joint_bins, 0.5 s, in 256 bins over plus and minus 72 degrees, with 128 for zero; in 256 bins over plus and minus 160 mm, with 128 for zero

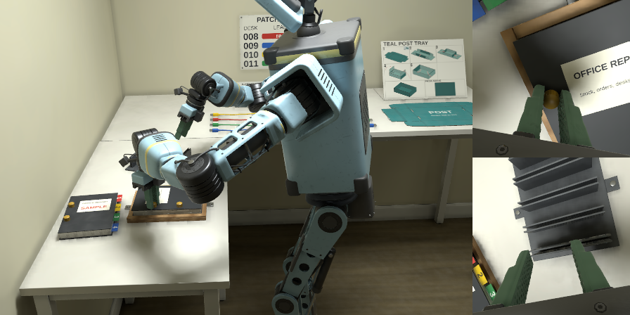R joints 58 19 -53 107 -144 97 66, 486 -53 985, 41 17 -90, -5 -98 -21, 45. L joints 63 50 -63 101 -113 90 29, 446 295 902, 1 0 -100, -27 -96 0, 17. Torso joints 507. Base. Camera -192 1502 1692, 26 -86 -43, -96 -28 -2

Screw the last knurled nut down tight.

128 128 128 128 128 128 128 104 135 130 119 128 132 123 28 0 128 128 128 128
